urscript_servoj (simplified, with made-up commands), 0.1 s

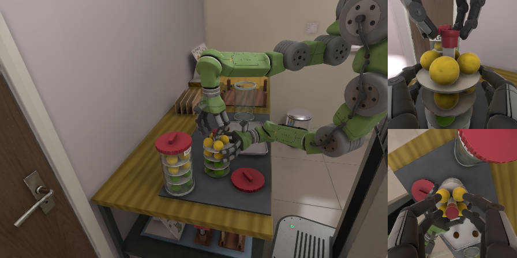R joints -46 37 43 20 138 122 -165, 485 223 212, 0 1 -100, 98 -19 0, 39, tips 18 -27 147, 18 28 147, -18 27 146, -18 -27 146. L joints -38 -17 24 67 59 101 -15, 484 200 127, 69 72 -3, 72 -69 0, 100, tips 18 51 147, 18 -64 145, -18 -71 147, -18 71 147. Torso joints 835. Base. Camera 184 861 632, 45 -74 -50, -88 -47 -8
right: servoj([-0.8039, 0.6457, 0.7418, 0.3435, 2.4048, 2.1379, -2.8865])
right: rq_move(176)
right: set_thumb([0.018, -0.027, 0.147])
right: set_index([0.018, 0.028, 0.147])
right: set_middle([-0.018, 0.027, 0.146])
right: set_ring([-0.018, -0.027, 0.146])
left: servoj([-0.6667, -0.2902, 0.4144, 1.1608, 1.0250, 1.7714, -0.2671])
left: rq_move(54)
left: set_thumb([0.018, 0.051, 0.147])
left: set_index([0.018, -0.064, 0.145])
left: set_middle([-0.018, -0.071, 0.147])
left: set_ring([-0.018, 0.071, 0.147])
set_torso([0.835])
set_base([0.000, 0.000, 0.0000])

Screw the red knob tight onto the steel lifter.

right: servoj([-0.8040, 0.6415, 0.7439, 0.3458, 2.4047, 2.1381, -2.8841])
right: rq_move(194)
right: set_thumb([0.018, -0.021, 0.147])
right: set_index([0.018, 0.023, 0.147])
right: set_middle([-0.018, 0.023, 0.146])
right: set_ring([-0.018, -0.019, 0.146])
left: servoj([-0.6673, -0.2903, 0.4141, 1.1608, 1.0246, 1.7721, -0.2654])
left: rq_move(83)
left: set_thumb([0.018, 0.035, 0.146])
left: set_index([0.018, -0.042, 0.148])
left: set_middle([-0.018, -0.070, 0.147])
left: set_ring([-0.018, 0.070, 0.147])
